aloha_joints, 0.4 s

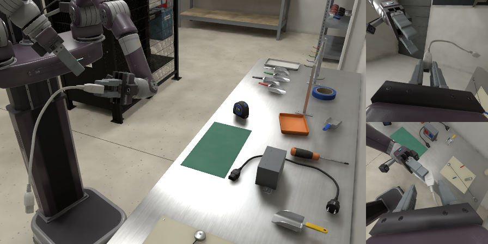R joints 6 13 -3 122 52 34 65, 480 -134 1265, 43 40 -81, 87 -42 25, 56. L joints -10 43 65 40 -62 -98 116, 511 -89 1199, 16 -92 36, 12 -35 -93, 21. Torso joints 875. Base. Camera 1249 -578 1600, -56 65 -51, 75 66 0
[-0.173, 0.753, 1.133, 0.705, -1.088, -1.716, 2.027, 0.23, 0.100, 0.229, -0.049, 2.125, 0.906, 0.587, 1.136, 0.60, 0.875, 0.000, 0.000, 0.000]

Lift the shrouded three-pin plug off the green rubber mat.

[-0.175, 0.758, 1.131, 0.703, -1.084, -1.720, 2.028, 0.00, 0.100, 0.229, -0.049, 2.124, 0.905, 0.587, 1.137, 0.60, 0.875, 0.000, 0.000, 0.000]
